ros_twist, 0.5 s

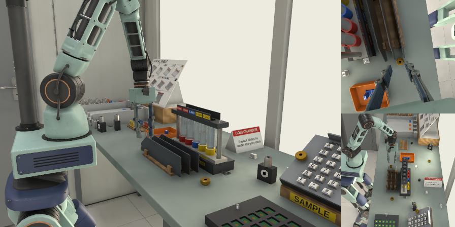R 336 124 73, 1 -13 -99, -99 -13 1, 44. Base. Camera -27 -887 383, 42 88 -21, 90 -43 0

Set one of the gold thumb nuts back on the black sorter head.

twist: {linear: {x: -0.014, y: 0.003, z: -0.019}, angular: {x: -0.02, y: -0.01, z: -0.08}}
gripper: {position: 0.044}
cmd_vel: {linear: {x: 0.000, y: 0.000}, angular: {z: 0.000}}
